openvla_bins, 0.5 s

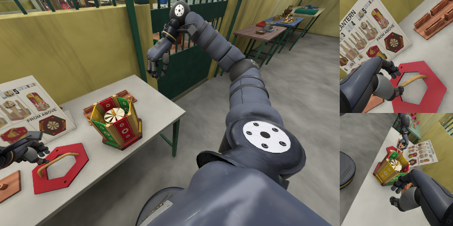R -46 -167 501, 0 66 75, -85 39 -35, 14, tips 15 32 124, 24 61 126, 7 61 125, -10 40 66, -21 40 59. L -480 168 433, 1 66 75, 67 55 -49, 27, tips 15 -26 124, 24 -67 125, 6 -68 125, -10 -40 66, -21 -39 60. Base. Camera 537, 0 -66 -75

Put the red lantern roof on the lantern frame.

128 128 128 128 128 128 35 128 128 128 128 128 128 128 128 128 128 128 128 128 128 128 127 132 132 128 128 128 70 128 128 128 128 128 128 128 128 128 128 128 128 128 128 128 128 128 128
